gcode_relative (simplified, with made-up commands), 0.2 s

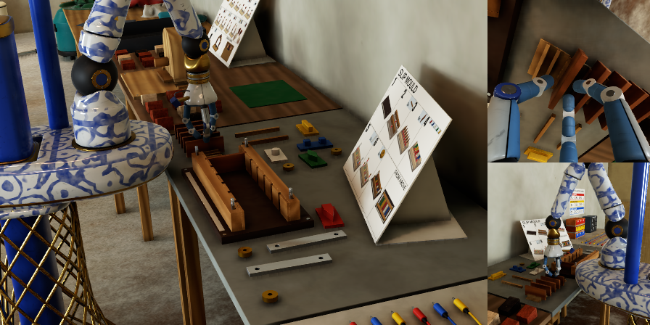R 320 137 924, -1 0 -100, -13 99 0, 25, tips 0 -32 147, 13 8 147, -13 7 147. Base. Camera 174 -1885 1638, 12 92 -37, 99 -15 -7

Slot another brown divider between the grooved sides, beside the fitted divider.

G91 G1 X0.3 Y-0.8 Z-13.4 A0.0 B0.0 C0.0 S25.3
